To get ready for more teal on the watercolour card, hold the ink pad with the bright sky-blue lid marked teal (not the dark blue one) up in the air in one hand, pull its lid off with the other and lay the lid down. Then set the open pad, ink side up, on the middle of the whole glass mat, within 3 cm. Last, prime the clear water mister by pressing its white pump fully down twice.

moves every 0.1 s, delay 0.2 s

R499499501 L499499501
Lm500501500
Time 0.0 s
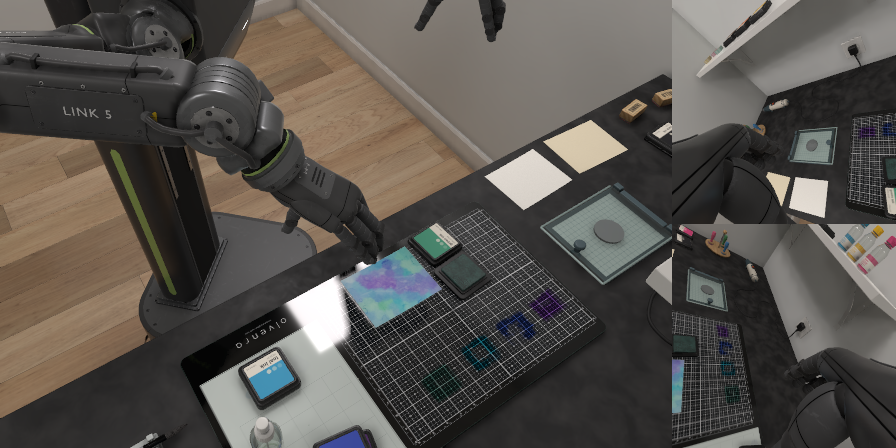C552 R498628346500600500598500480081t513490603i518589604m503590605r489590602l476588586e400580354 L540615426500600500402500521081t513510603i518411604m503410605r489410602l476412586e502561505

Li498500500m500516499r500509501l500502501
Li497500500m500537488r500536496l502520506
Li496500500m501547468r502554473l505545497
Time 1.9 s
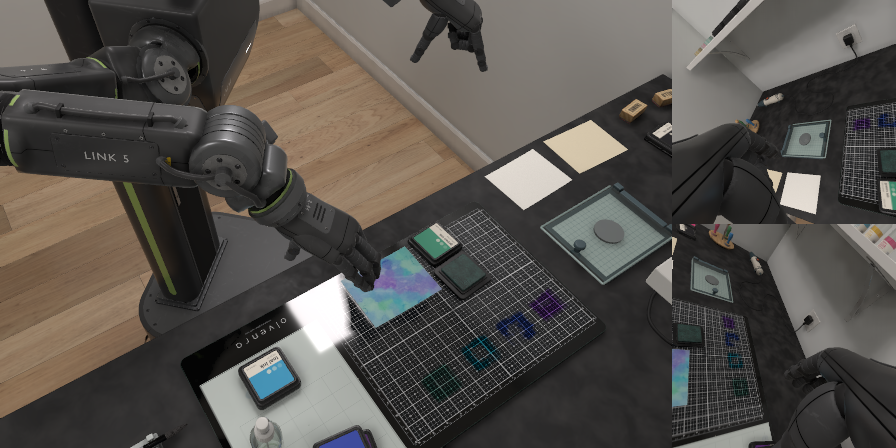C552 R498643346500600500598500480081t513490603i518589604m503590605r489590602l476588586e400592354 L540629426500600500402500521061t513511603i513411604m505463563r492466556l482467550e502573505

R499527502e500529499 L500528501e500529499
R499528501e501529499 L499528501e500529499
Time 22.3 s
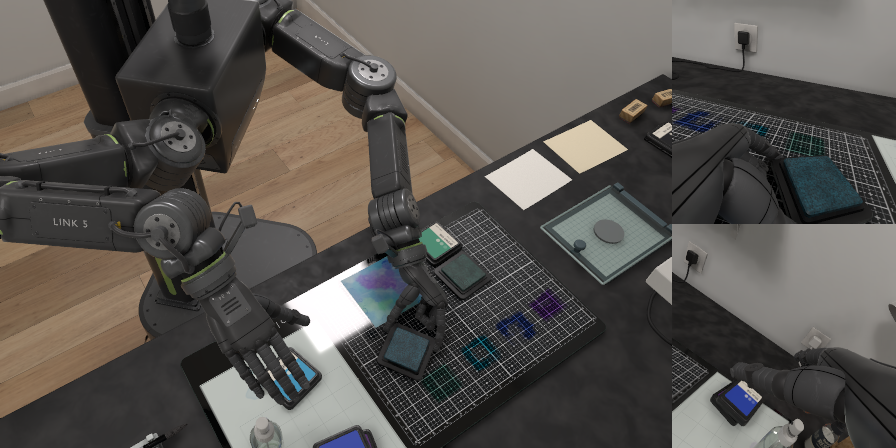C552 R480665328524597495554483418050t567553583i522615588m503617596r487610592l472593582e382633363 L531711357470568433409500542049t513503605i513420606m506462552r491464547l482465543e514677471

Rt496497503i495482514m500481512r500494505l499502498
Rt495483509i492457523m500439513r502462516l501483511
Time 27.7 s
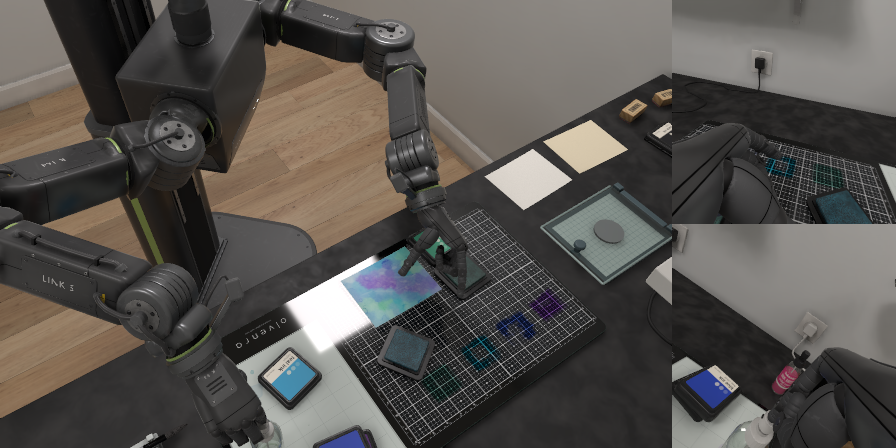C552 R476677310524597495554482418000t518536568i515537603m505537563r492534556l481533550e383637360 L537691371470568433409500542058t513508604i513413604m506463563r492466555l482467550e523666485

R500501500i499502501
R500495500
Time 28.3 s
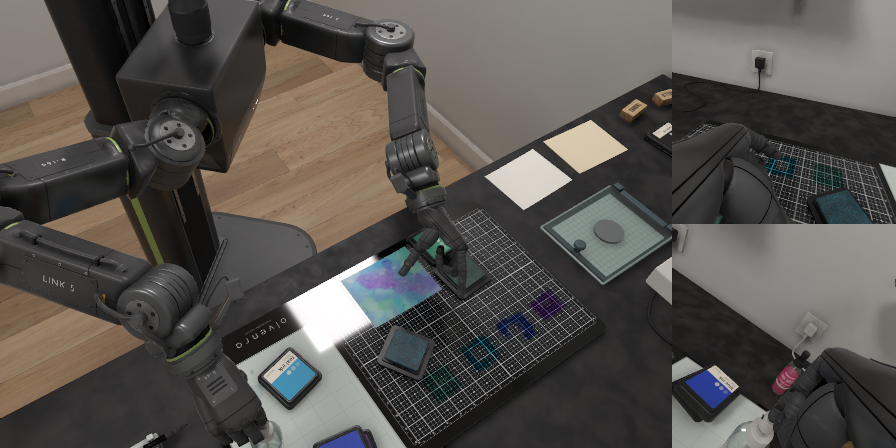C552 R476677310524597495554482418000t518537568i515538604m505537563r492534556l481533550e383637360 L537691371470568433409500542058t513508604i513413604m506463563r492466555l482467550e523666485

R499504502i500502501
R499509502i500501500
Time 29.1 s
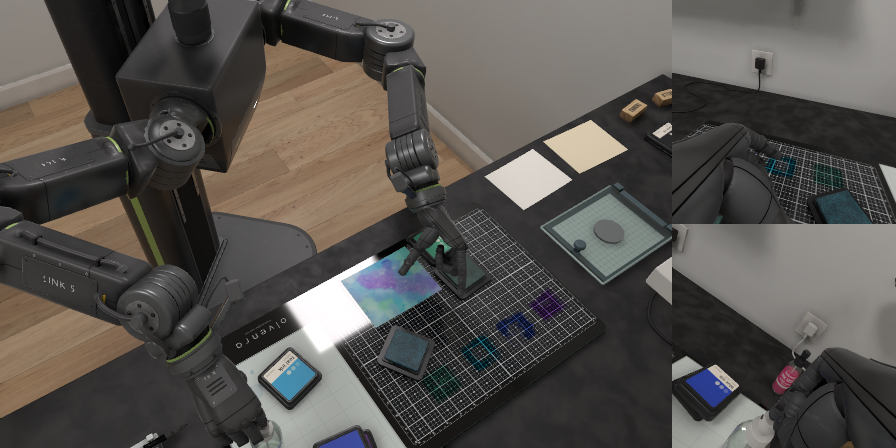C552 R476678310525597495554482418000t518537568i515540605m505537563r492534556l481533550e383637360 L537691371470568433409500542058t513508604i513413604m506463563r492466555l482467550e523666485

R500485500
R497476501i500498499
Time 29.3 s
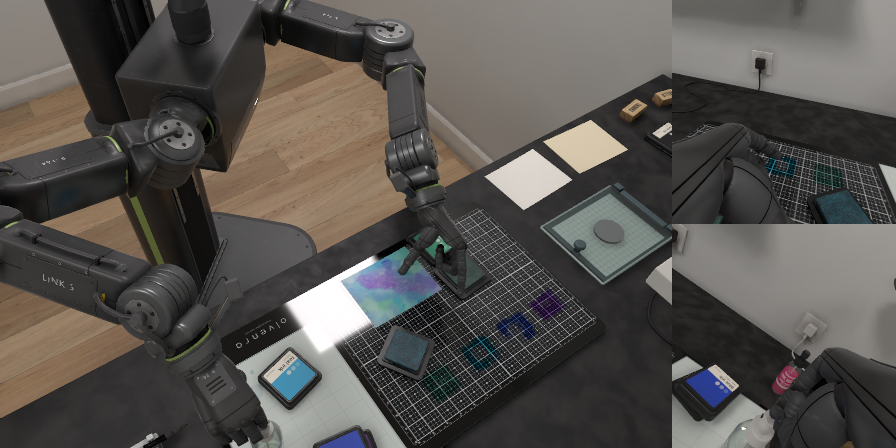C552 R476678310525597495554482418000t518537568i515542605m505537563r492534556l481533550e383637360 L537691371470568433409500542058t513508604i513413604m506463563r492466555l482467550e523666485

R488468499 L499498502
R477462496i500499500
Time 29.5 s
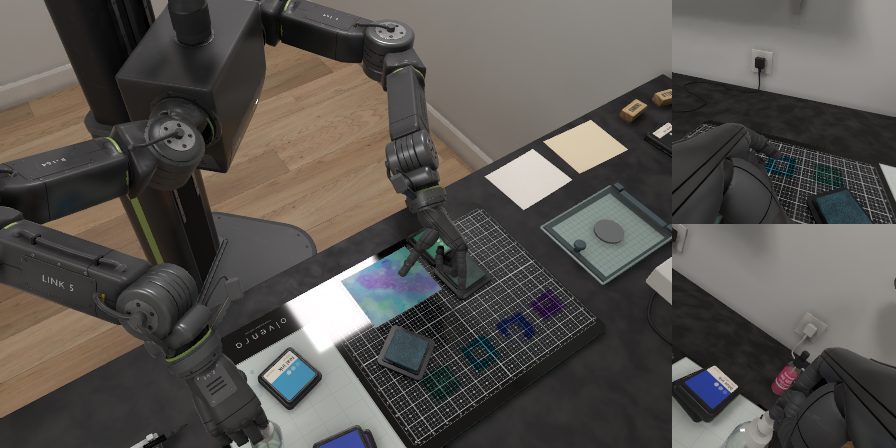C552 R476676310524597495554482418000t518537568i515541605m505537563r492534556l481533550e383637360 L537691370470568433409500542058t513508604i513413604m506463563r492466555l482467550e523666485

R467463493i500499500
R461467491i500499500
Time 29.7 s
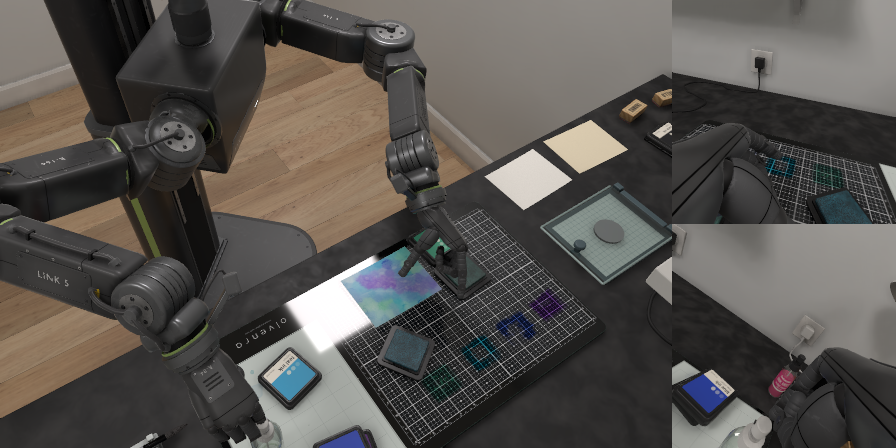C552 R475672310524597495554483418000t518537568i515539604m505537563r492534556l481533550e382636361 L537691370470568433409500542058t513508604i513413604m506463563r492466555l482467550e523666485

R464474492i500501500
R470480494e489511507
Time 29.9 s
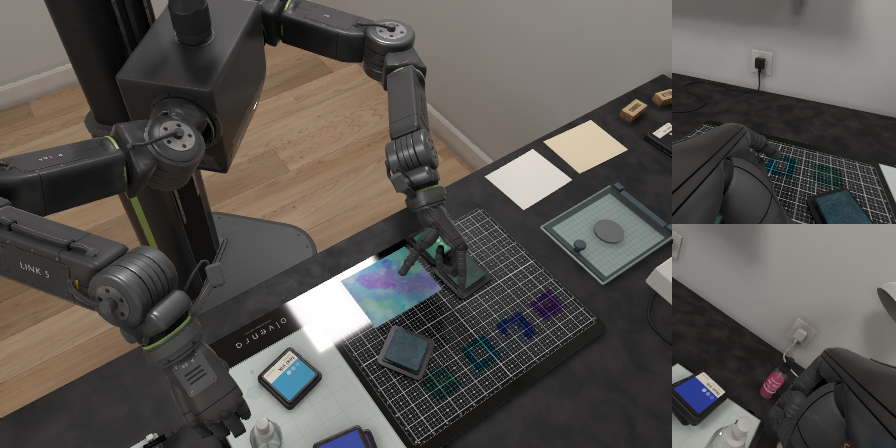C552 R471666308524597495554483418000t518537568i515540604m505537563r492534556l481533550e380636363 L537691371470568433409500542058t513508604i513413604m506463563r492466555l482467550e523666486

R481487497e494510502
R490493499
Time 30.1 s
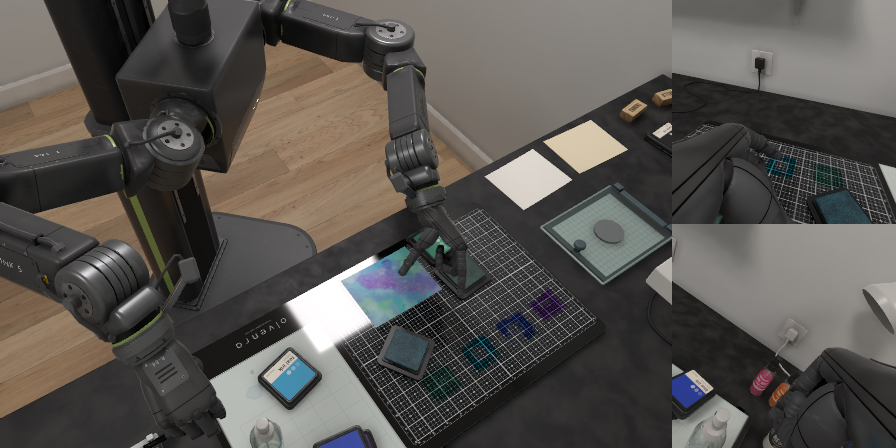C552 R465661307524597495554482418000t518537568i515539604m505537563r492534556l481533550e377637366 L537691371470568433409500542058t513508604i513413604m506463563r492466555l482467550e523666486

Ri500501501
hold
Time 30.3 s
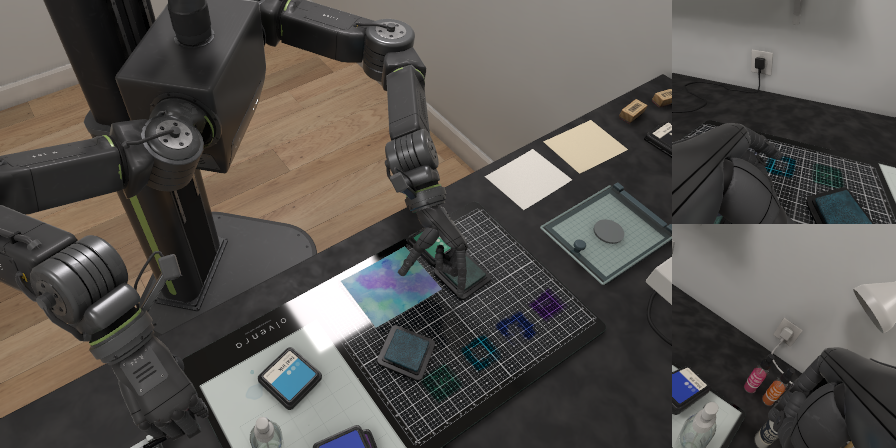C552 R461659306524597495554482418000t518537568i515539604m505537563r492534556l481533550e376639366 L537691371470568433409500542058t513508604i513413604m506463563r492466555l482467550e523666486

hold
hold
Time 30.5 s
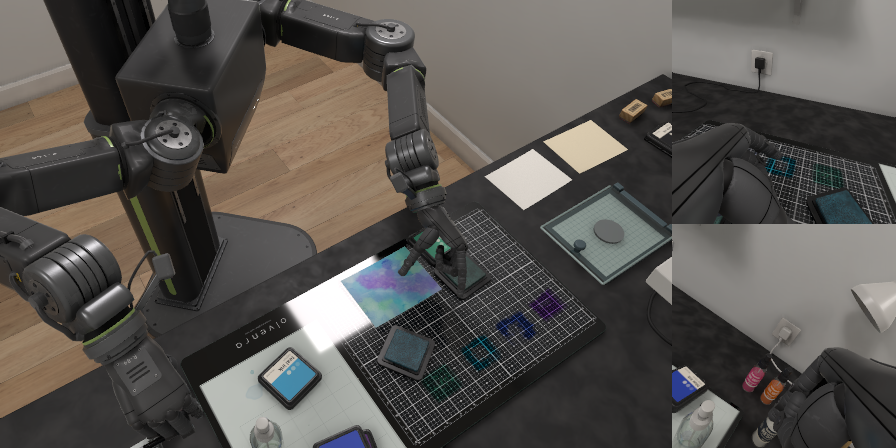C552 R460659306524597495554482418000t518537568i515539604m505537563r492534556l481533550e375639366 L537691371470568433409500542058t513508604i513413604m506463563r492466555l482467550e523666486

hold
hold
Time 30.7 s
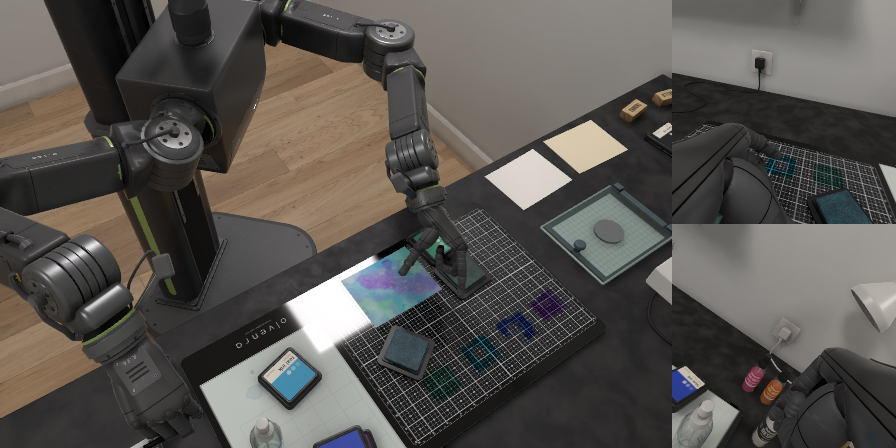C552 R460658306524597495554483418000t518537568i515539604m505537563r492534556l481533550e375639366 L537691371470568433409500542058t513508604i513413604m506463563r492466555l482467550e523666486

hold
hold
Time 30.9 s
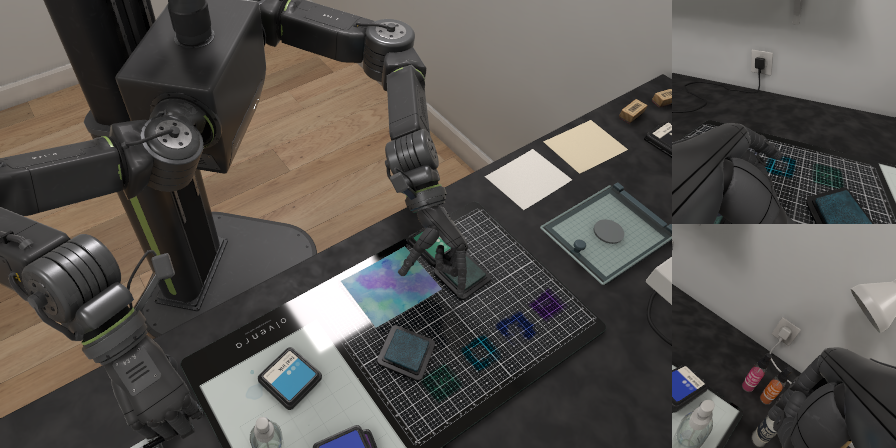C552 R460658306524597495554483418000t518537568i515540604m505537563r492534556l481533550e375639366 L537691371470568433409500542058t513508604i513413604m506463563r492466555l482467550e523666486

hold
hold
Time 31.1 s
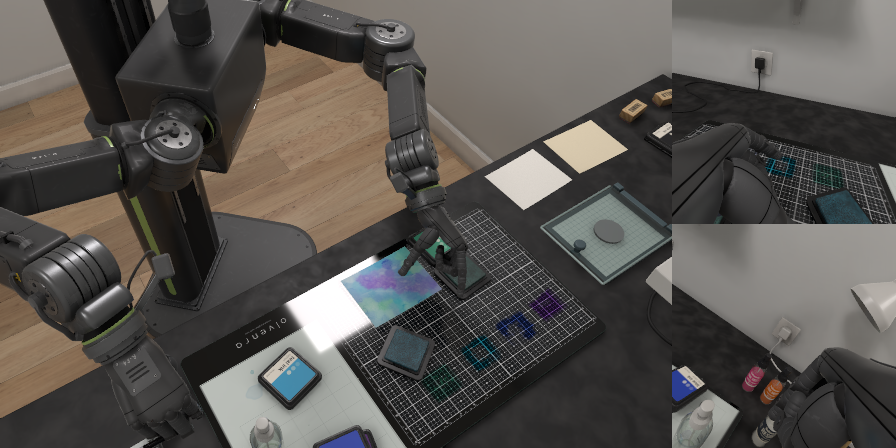C552 R460659306524597495554483418000t518537568i515540604m505537563r492534556l481533550e375639366 L537691371470568433409500542058t513508604i513413604m506463563r492466555l482467550e523666486

hold
hold
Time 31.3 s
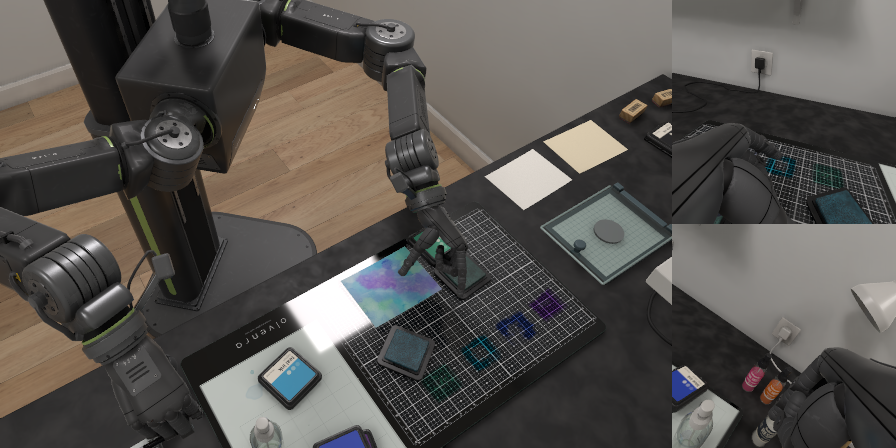C552 R460659306524597495554483418000t518537568i515540604m505537563r492534556l481533550e375639366 L537691371470568433409500542058t513508604i513413604m506463563r492466555l482467550e523666486

hold
hold
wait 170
done
